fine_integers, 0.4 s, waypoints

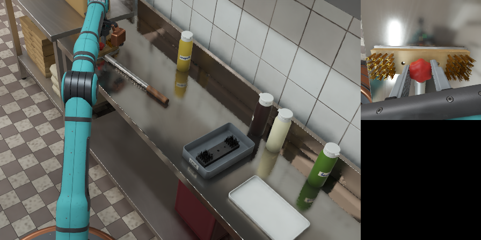R 388 906 46, 0 0 -100, 78 62 0, 36. Camera 39 -733 1210, 32 64 -70, 93 -36 10
38825,90568,4634,13638,28285,42,3644

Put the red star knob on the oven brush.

38772,90704,4417,16123,26944,20,5144
